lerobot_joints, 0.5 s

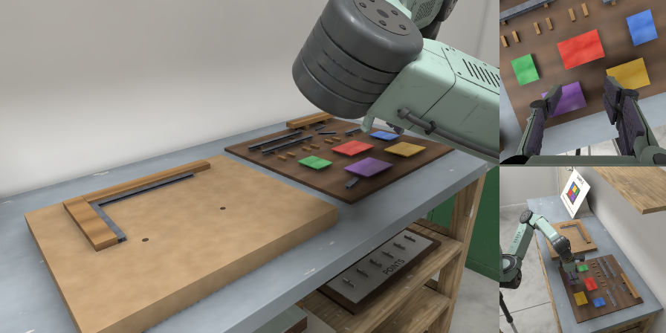R joints -64 110 60 135 71 89 -58, 575 -67 96, 30 -5 -95, -32 -95 -5, 62. Torso joints 598. Base. Camera 174 593 313, 73 -57 -39, -62 -78 -3
{"j1.pos": -64.2, "j2.pos": 109.5, "j3.pos": 59.5, "j4.pos": 134.7, "j5.pos": 71.1, "j6.pos": 89.5, "j7.pos": -58.1, "grip.pos": 52, "t1.pos": 597.5, "forward.pos": 0.0, "left.pos": 0.0, "turn_left.pos": 0.0}

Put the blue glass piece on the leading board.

{"j1.pos": -45.3, "j2.pos": 109.3, "j3.pos": 67.4, "j4.pos": 125.4, "j5.pos": 77.9, "j6.pos": 86.9, "j7.pos": -81.5, "grip.pos": 52, "t1.pos": 596.8, "forward.pos": -0.1, "left.pos": 0.1, "turn_left.pos": 0.0}
